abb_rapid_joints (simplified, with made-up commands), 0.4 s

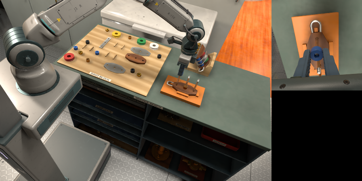R joints 38 58 -31 71 30 59 20, 428 -519 935, -1 -1 -100, 100 -4 -1, 22. Torso joints 586. Base. Camera -315 -535 1585, 62 20 -76, 38 -92 7
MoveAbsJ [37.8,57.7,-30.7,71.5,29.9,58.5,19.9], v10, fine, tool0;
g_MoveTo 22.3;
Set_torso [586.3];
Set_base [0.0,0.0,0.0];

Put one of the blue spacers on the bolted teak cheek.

MoveAbsJ [38.8,62.1,-28.9,71.4,31.2,54.0,19.2], v150, fine, tool0;
g_MoveTo 0.0;
